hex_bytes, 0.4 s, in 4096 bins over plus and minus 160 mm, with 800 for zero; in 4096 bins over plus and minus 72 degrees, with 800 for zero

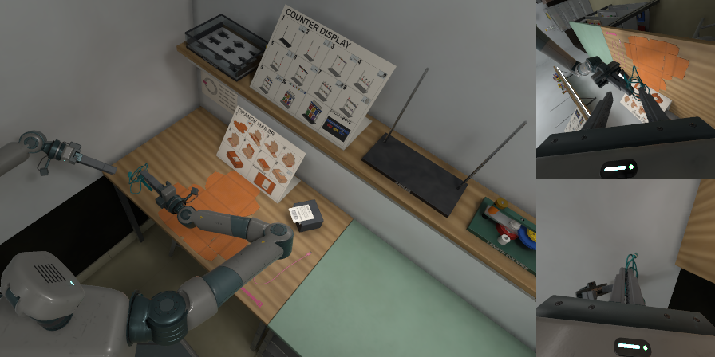R -351 1164 789, -74 -1 68, -1 100 0, 5. L -456 1112 763, 87 48 -4, -41 78 47, 61. Base. Camera 2308, 9 82 57, 99 -11 0

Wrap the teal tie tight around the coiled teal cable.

80B7F97B67FB98C806FFF9A07629039306387D992F800800800
